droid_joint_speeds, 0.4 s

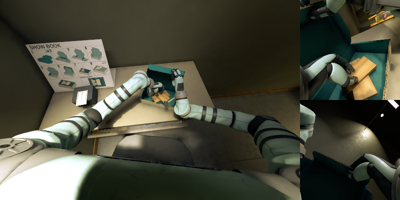R joints 42 42 -75 107 -52 -84 148, 497 -71 198, 92 33 -21, 24 -5 97, 0, tips 14 43 101, 14 53 107, 4 53 108. L joints 36 17 -36 91 65 -77 26, 458 -16 44, -16 -17 -97, -70 71 -1, 16, tips 13 -25 105, 18 -53 106, 3 -54 105. Torso joints 274. Base. Head 6 56. Camera 104 7 603, 48 5 -88, 10 -100 -1

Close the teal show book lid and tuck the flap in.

[0.00, 0.00, -0.01, -0.01, -0.02, 0.00, 0.01, 1.00, 0.000, 0.000, 0.000, 0.000, 0.000, 0.000, 0.000, 0.000, 0.000, 0.00, 0.00, 0.00, 0.00, 0.00, 0.00, 0.00, 0.74, 0.000, 0.000, 0.000, 0.000, 0.000, 0.000, 0.000, 0.000, 0.000, 0.000, 0.000, 0.000, 0.000, 0.00, 0.00]
